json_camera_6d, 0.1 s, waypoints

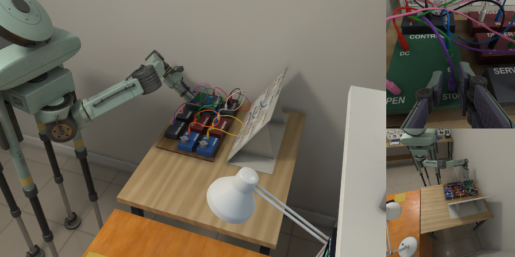R -11 -156 1799, 70 71 9, -44 53 -72, 21. Base. Camera 1059, 0 -79 -61
{"arm": {"position": [-0.011, -0.156, 1.799], "rotation": [0.561, -0.467, -0.684, -0.439, 0.533, -0.723], "gripper": 0.021}, "base": [0.000, 0.000, 0.000]}

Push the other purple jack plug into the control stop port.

{"arm": {"position": [-0.017, -0.172, 1.794], "rotation": [0.559, -0.465, -0.686, -0.439, 0.536, -0.721], "gripper": 0.021}, "base": [0.000, 0.000, 0.000]}
